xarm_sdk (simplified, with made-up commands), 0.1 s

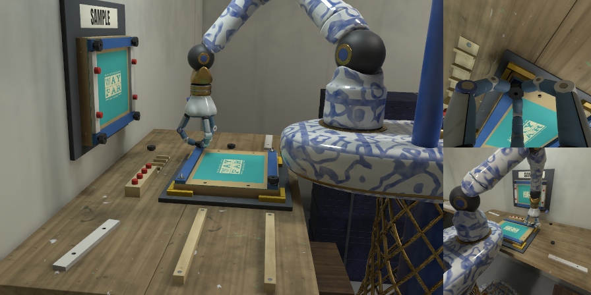R 454 -147 51, -1 0 -100, -100 1 1, 23, tips 0 -21 133, 16 8 133, -17 11 133. Base. Camera 262 1056 384, 10 -96 -27, -99 -11 3
arm.set_servo_cartesian([454.1, -147.2, 51.3, 179.5, 0.0, -90.7])
arm.set_gripper_position(140)
arm.move_thumb(0.0, -21.1, 132.5)
arm.move_index(15.6, 8.1, 133.1)
arm.move_middle(-17.2, 11.0, 133.0)
base.move(0.0, 0.0, 0.0)

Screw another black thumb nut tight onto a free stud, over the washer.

arm.set_servo_cartesian([454.2, -146.2, 51.1, 179.5, 0.0, -113.2])
arm.set_gripper_position(35)
arm.move_thumb(0.0, -11.1, 127.5)
arm.move_index(3.7, 2.1, 124.1)
arm.move_middle(-4.3, 2.0, 124.0)
base.move(-0.2, 0.0, 0.0)
